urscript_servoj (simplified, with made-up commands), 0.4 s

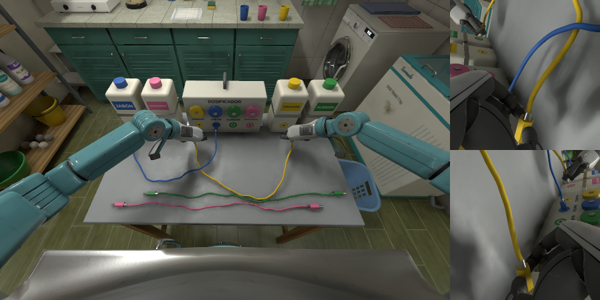R joints 47 53 -62 90 84 -38 -76, 531 -260 51, 51 -9 -85, 8 100 -6, 2, tips 21 34 106, 19 57 107, 7 45 63. L joints 42 34 -54 94 53 -49 -54, 525 120 50, 52 8 -85, -6 100 6, 2, tips 19 -35 106, 18 -58 108, 6 -46 62. Torso joints 385. Base. Head 0 56. Camera 114 0 579, 56 0 -83, 0 -100 0
right: servoj([0.8263, 0.9333, -1.0763, 1.5643, 1.4578, -0.6572, -1.3335])
right: rq_move(249)
right: set_thumb([0.021, 0.034, 0.106])
right: set_index([0.019, 0.057, 0.107])
right: set_middle([0.007, 0.045, 0.063])
left: servoj([0.7249, 0.5961, -0.9413, 1.6482, 0.9234, -0.8474, -0.9431])
left: rq_move(250)
left: set_thumb([0.019, -0.035, 0.106])
left: set_index([0.018, -0.058, 0.108])
left: set_middle([0.006, -0.046, 0.062])
set_torso([0.385])
set_base([0.000, 0.000, 0.0000])
set_head([0.0002, 0.9769])

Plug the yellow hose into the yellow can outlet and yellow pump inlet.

right: servoj([0.8512, 0.7861, -1.0019, 1.2754, 1.7849, -0.8115, -1.8760])
right: rq_move(255)
right: set_thumb([0.020, 0.053, 0.094])
right: set_index([0.023, 0.037, 0.093])
right: set_middle([0.007, 0.045, 0.062])
left: servoj([0.8272, 0.5186, -0.9696, 1.3524, 1.3550, -0.7926, -1.4963])
left: rq_move(255)
left: set_thumb([0.020, -0.055, 0.093])
left: set_index([0.023, -0.037, 0.093])
left: set_middle([0.006, -0.046, 0.061])
set_base([0.000, 0.000, -0.0002])
